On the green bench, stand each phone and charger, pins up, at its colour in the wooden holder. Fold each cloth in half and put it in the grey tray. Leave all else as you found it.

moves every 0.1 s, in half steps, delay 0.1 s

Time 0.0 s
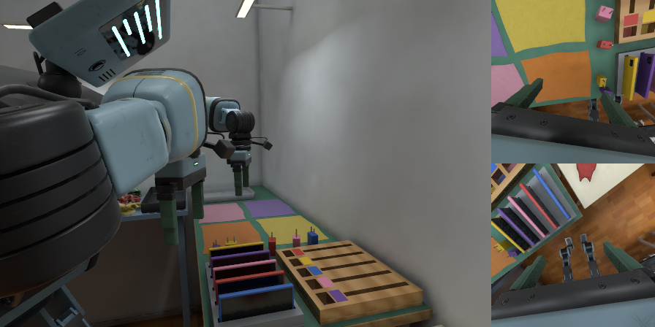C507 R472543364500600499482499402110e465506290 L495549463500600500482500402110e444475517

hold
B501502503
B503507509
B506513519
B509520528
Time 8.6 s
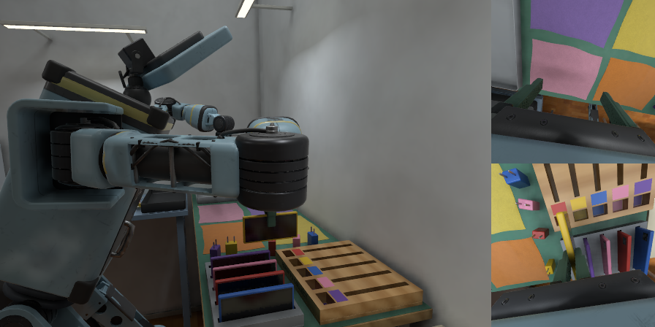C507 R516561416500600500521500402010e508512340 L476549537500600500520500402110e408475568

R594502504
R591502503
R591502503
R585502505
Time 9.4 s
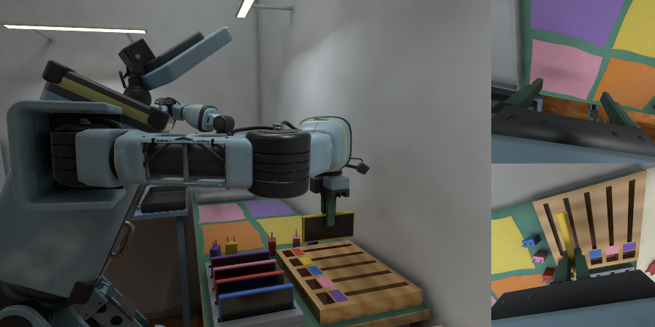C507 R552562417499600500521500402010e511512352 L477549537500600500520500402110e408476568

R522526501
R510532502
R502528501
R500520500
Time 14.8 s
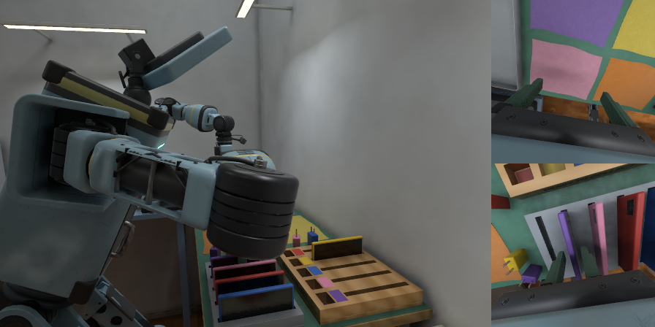C507 R494580403500600500521500402030e501522327 L476549537500600500520500402110e408476568

hold
hold
hold
R500500500500500500495
hold
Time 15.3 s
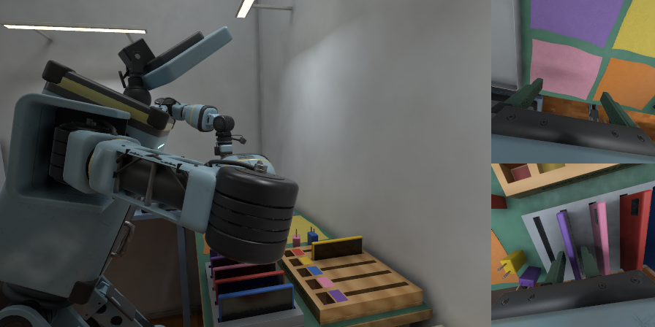C507 R494581403500600500522500402030e501523327 L476549537500600500520500402110e408476568

R500500500500500500495
hold
R500500500500500500495
hold
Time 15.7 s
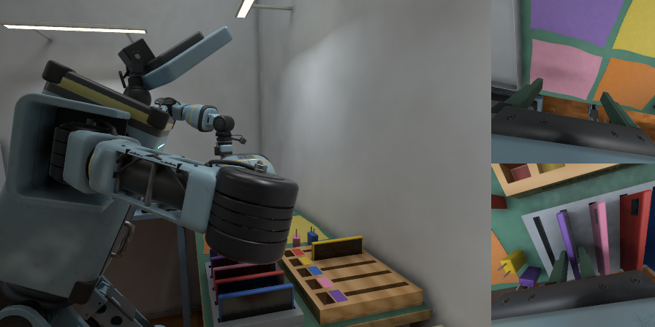C507 R494581403500600500522500402015e501523327 L476549537500600500520500402110e408476568

R500500500500500500495
hold
R500500500500500500497
hold
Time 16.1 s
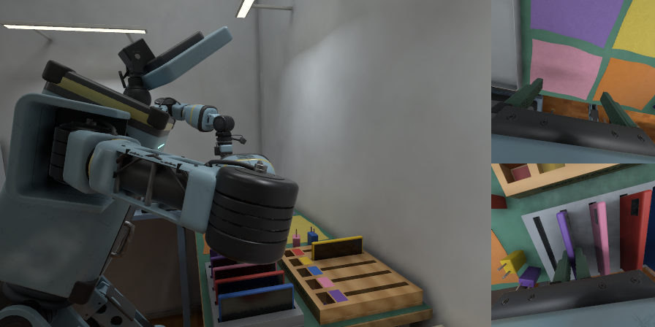C507 R494581403500600500522500402010e501523327 L476549537500600500520500402110e408476568

R500500500500500500497
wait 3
R500490500
R500478500
R500462500
R500452500
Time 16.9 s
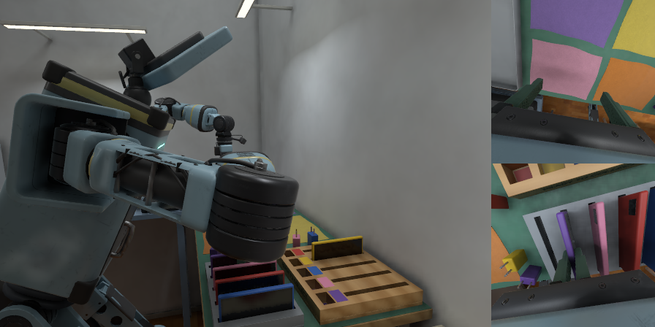C507 R494579403500600500521500402010e501522327 L477549537500600500520500402110e408476568

R500442500e504464500
R502436501e505460498
R507436499e503462497
R516446494
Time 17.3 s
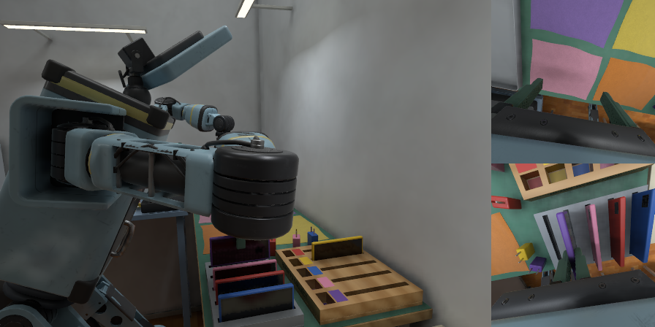C507 R494567403500600500522500402010e502515327 L477549537500600500520500402110e408475568

R535460489
R550478485
R568490480
R579496476
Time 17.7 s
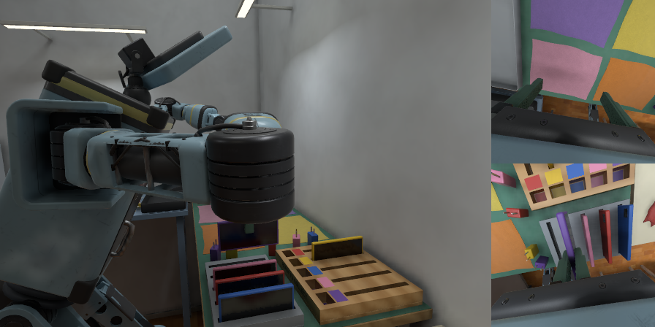C507 R501559401500600500522500402010e501511325 L476549537500600500520500402110e408475568

R588498473
R591500472
R594500471e498494495
R592500471e499492497
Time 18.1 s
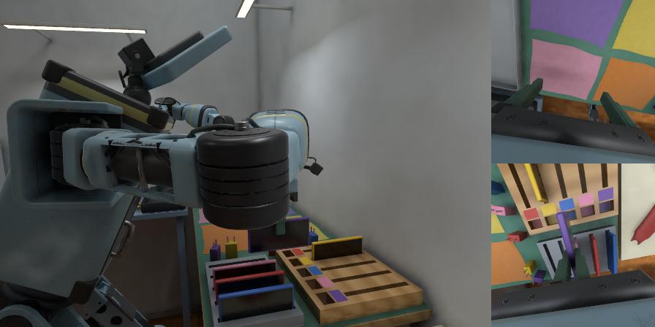C507 R519558395499600500522500402010e499511322 L476549537500600500520500402110e408475568

R592498471
R593498473
R593502473
R591500472
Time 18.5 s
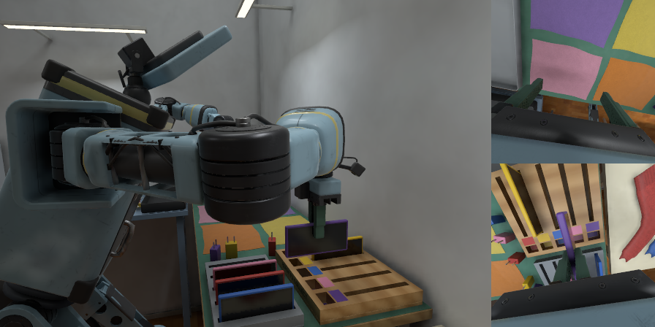C507 R538558389499600500522500402010e500510323 L476549537500600500520500402110e408475568

R584500474
R576500477
R563504482
R550508487
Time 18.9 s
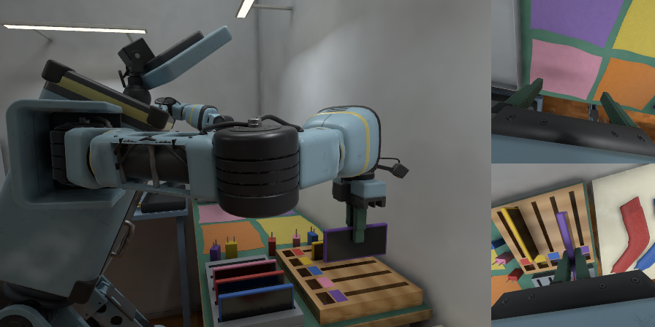C507 R556558383499600500522500402010e503510329 L476549537500600500520500402110e408475568

R532518492
R519528495
R511538496
R505542498
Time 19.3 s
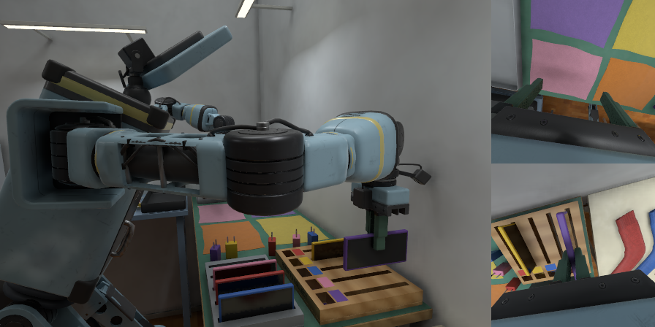C507 R564562381499600500522500402010e505511332 L476549537500600500520500402110e408475568

R502536501
R499524502
R499510502
hold
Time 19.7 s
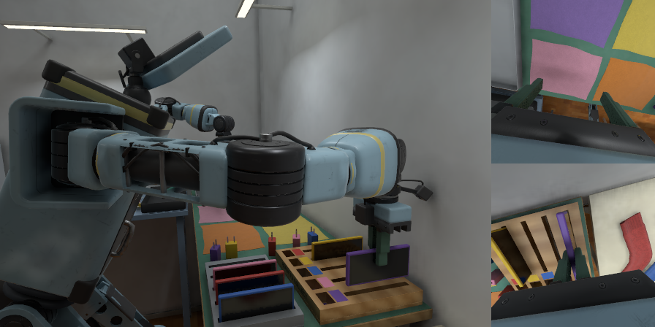C507 R565570381500600500522500402010e505515333 L477549537500600500520500402110e408475568

hold
R500506500
R498512499
R498514499
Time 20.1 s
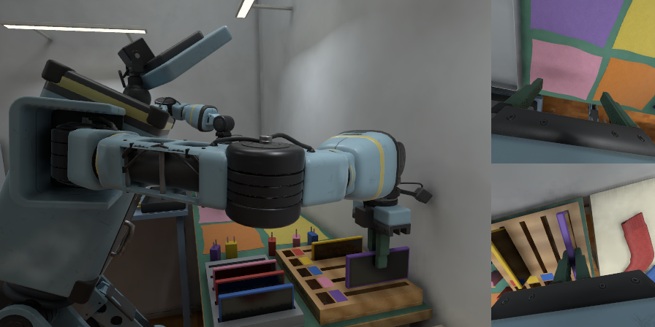C507 R565571381500600500522500402010e505515333 L476549537500600500520500402110e408475568

R500514500
R500516500
R500518500
R500520500
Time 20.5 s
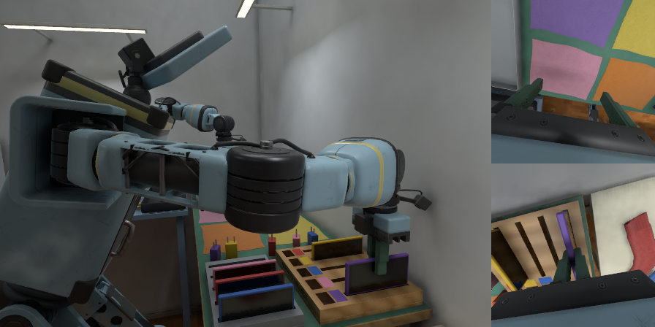C507 R565575381500600500521500402010e505517333 L476549537500600500520500402110e408475568

R500522500
R500520500
R500514500
R500508500
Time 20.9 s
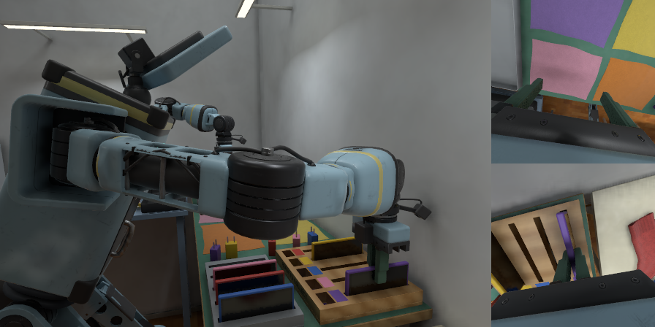C507 R565579381500600500521500402010e504519333 L477549537500600500520500402110e408475568

hold
hold
R499500502500500500520
hold
hold
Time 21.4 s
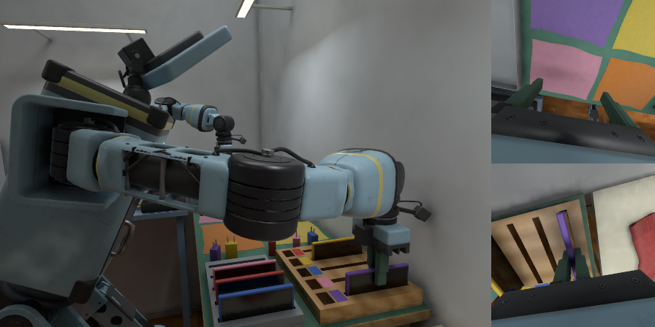C507 R565580381500600500521500402012e504519333 L476549537500600500520500402110e408475568

hold
hold
hold
R501490498
R501478498
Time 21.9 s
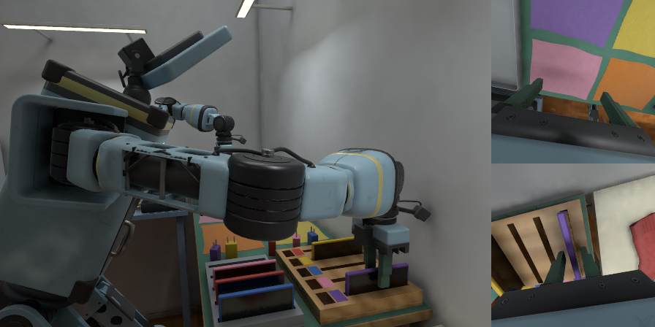C507 R565580381500600500522500402030e505519334 L476549537500600500520500402110e408475568

R500460500
R497450501
R491448500
R481458503e494476484
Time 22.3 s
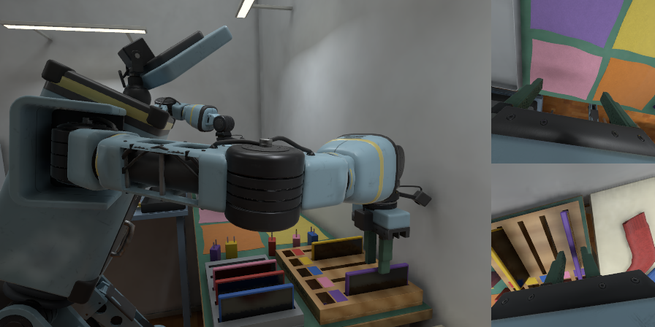C507 R564571381500600500522500402030e505516333 L476549537500600500520500402110e408475568

R463472505
R446488509
R428496510
R414498512
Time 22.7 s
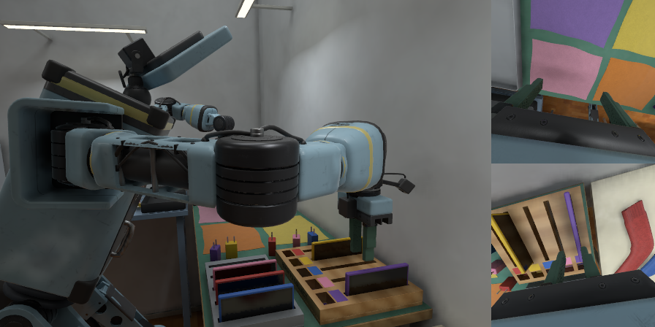C507 R555566382500600500522500402030e502513328 L476549537500600500520500402110e408475568

R407500513
R404500514
R402500514
R402500514
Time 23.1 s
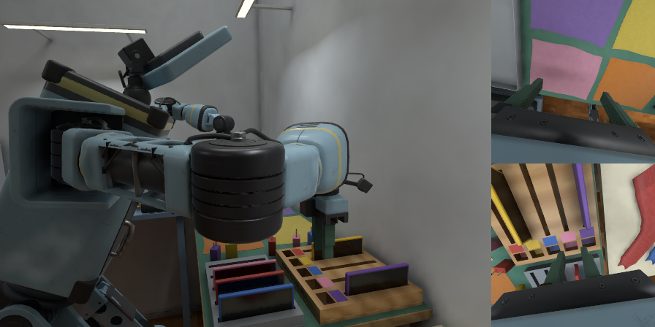C507 R535566385500600500522500402030e497514320 L476549537500600500520500402110e408475568

R402500514e484496477
R401500515e487494481
R406500515
R413502514
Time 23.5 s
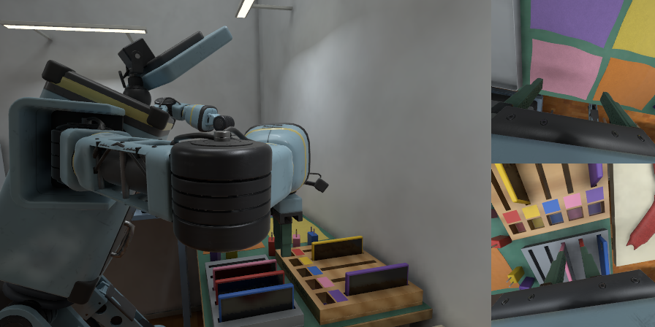C507 R514566388501600500522500402030e494513315 L476549537500600500520500402110e408476568

R428502510
R440504508
R456508507
R472516505
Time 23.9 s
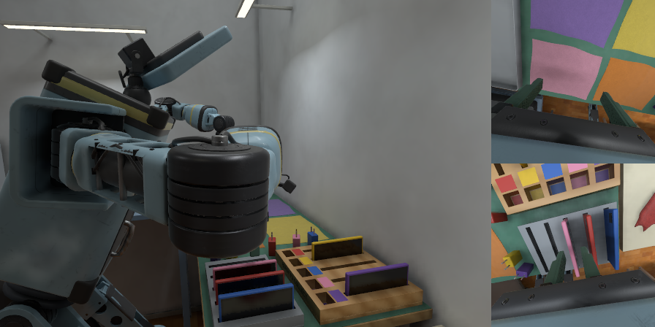C507 R500567390500600500521499402030e493514314 L476549537500600500520500402110e408475568

R485532504
R492544503
R496550500
R500548500e497514497
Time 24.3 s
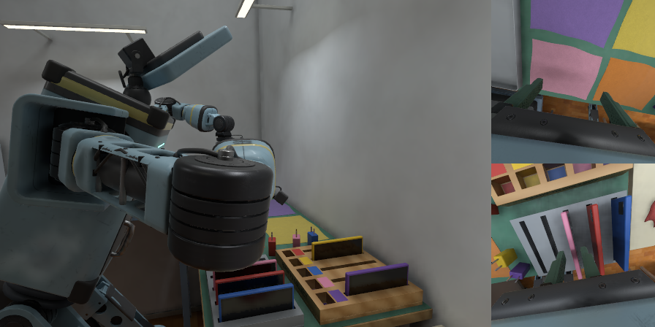C507 R497574391500600499522499402030e493518315 L476549537500600500520500402110e408475568

R501536498
R500524500
R500512500
R500504500
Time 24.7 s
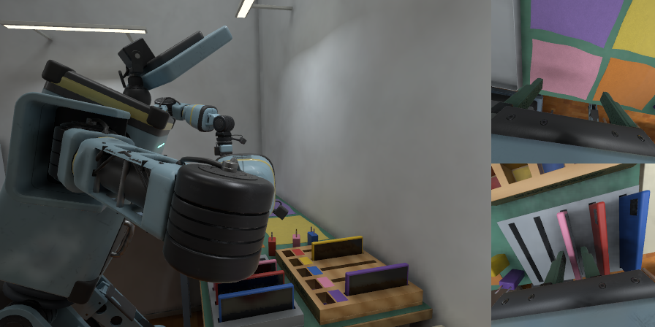C507 R496581391500600499522500402030e492520315 L476549537500600500520500402110e408475568

hold
hold
R500500500500500500495
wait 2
R500500500500500500495
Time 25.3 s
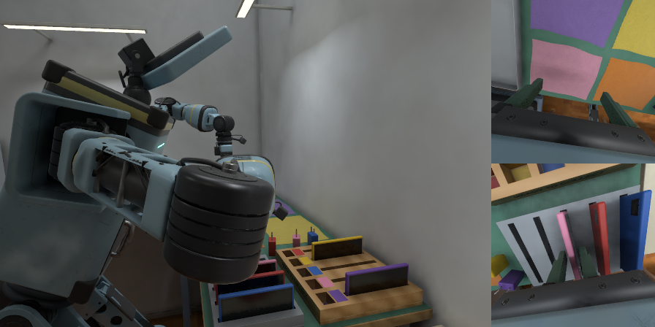C507 R497581391500600500522500402025e492521315 L476549537500600500520500402110e408475568

hold
R500500500500500500495
hold
R500500500500500500495
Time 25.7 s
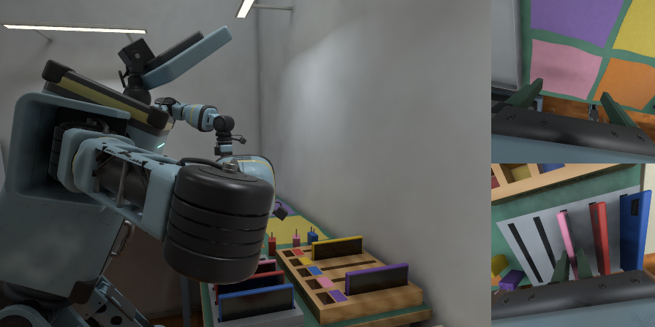C507 R497581391500600500522500402015e492521315 L476549537500600500520500402110e408475568

hold
R500500500500500500497
hold
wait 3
R500490500
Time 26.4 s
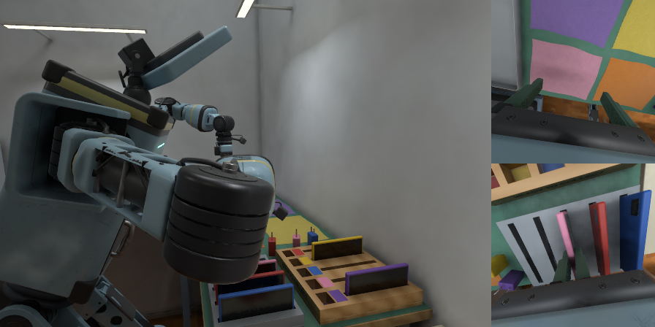C507 R497581391500600500522500402010e492521315 L476549537500600500520500402110e408475568

R500478500
R500462500
R500450500
R502440501
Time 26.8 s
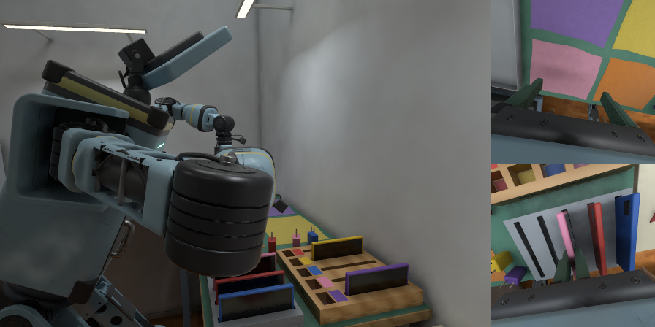C507 R497575391500600500522500402010e492519314 L476549537500600500520500402110e408475568

R502436501
R508438501
R517446501
R537460501
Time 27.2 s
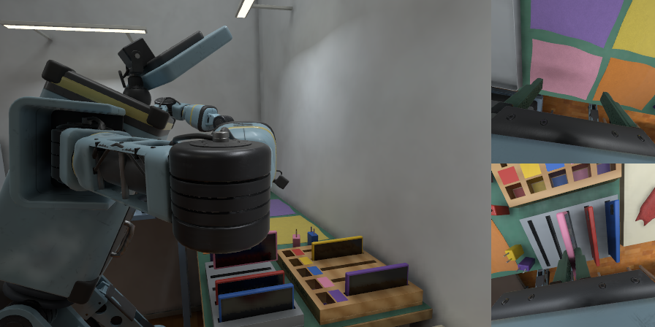C507 R498562391500600500522500402010e493513315 L476549537500600500520500402110e408475568

R554478502
R572490501e509492510
R584498502e511494514
R592500504e515496520
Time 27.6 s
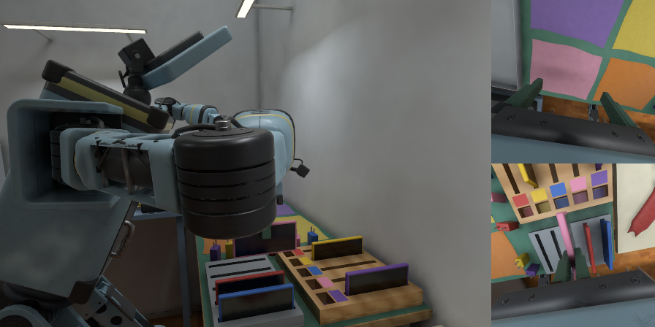C507 R510558391500600500522500402010e495511316 L476549537500600500520500402110e408475568

R594500504
R597498503
R599498504
R597500503
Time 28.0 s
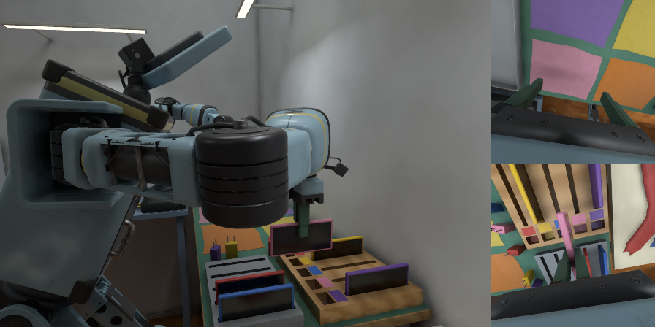C507 R531558392499600500522500402010e499510321 L476549537500600500520500402110e408475568

R597500503
R592498504
R583498504
R568504504
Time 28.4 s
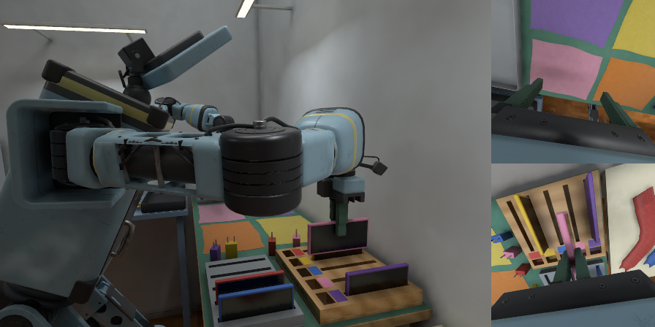C507 R548558392499600500522500402010e504511331 L477549537500600500520500402110e408475568

R554510502
R539518502
R523528502
R513538501
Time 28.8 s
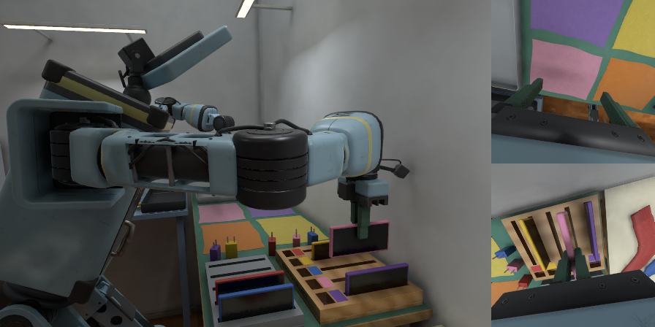C507 R561561393499600500522500402010e507511338 L477549537500600500520500402110e408475568

R504544500
R500538500
R500524500
R500510500
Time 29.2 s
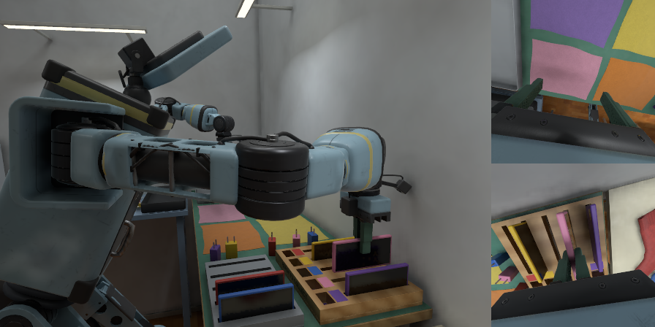C507 R562569393500600500522500402010e507515339 L477549537500600500520500402110e408475568

hold
hold
R500504500
R499510502
R499516502
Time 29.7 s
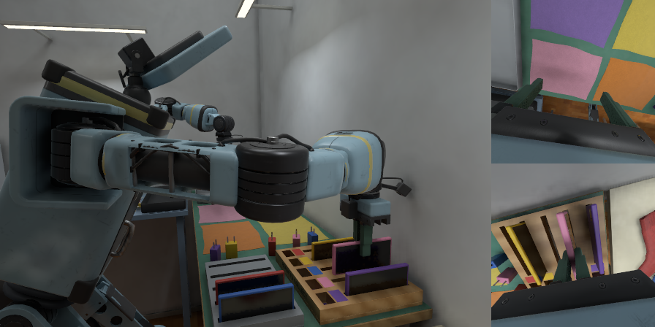C507 R562571393500600500522500402010e507516339 L476549537500600500520500402110e408475568

R500516500
R500516500
R500516500e500500500
R500520500
